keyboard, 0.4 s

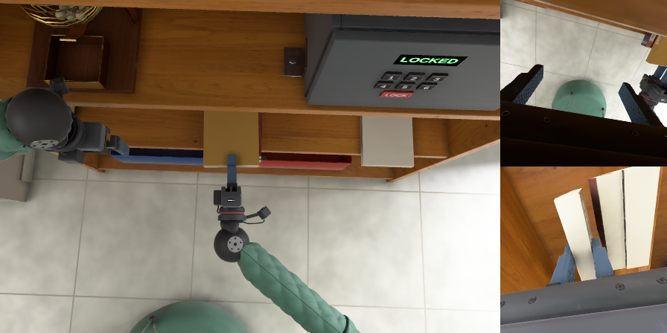R -45 954 186, -1 0 100, -1 100 0, 24. L -314 759 171, 0 100 0, 100 0 -3, 110. Camera 1550, 0 98 18, 100 0 0

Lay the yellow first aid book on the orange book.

R> d4 s1 e2 x24
